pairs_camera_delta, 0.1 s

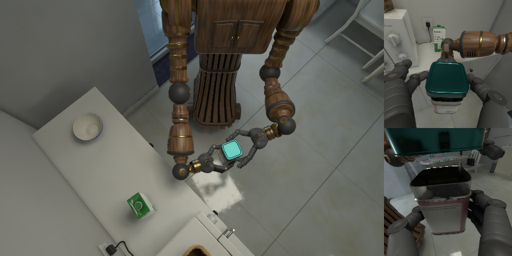R 165 131 1158, 92 -26 31, 35 89 -30, 67, tips 0 -47 144, 23 37 146, 0 37 146, -23 38 146. L 179 90 1061, -88 42 22, -35 -89 30, 74, tips 0 46 145, 23 -77 145, 0 -46 146, -23 -77 145. Camera 1249, 0 -32 -95

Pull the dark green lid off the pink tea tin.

R: position x=+0 y=-1 z=-1 rotation rx=-0.1 ry=-0.1 rz=-0.2 grip=-15 thumb thumb_x=+0 thumb_y=+44 thumb_z=-13 index index_x=+0 index_y=-26 index_z=-6 middle middle_x=+0 middle_y=-25 middle_z=-5 ring ring_x=+0 ring_y=-26 ring_z=-6 | L: position x=+2 y=-1 z=+0 rotation rx=-0.1 ry=-0.1 rz=-0.2 grip=-15 thumb thumb_x=+0 thumb_y=-44 thumb_z=-14 index index_x=+0 index_y=+0 index_z=+0 middle middle_x=+0 middle_y=+63 middle_z=-28 ring ring_x=+0 ring_y=+0 ring_z=+0
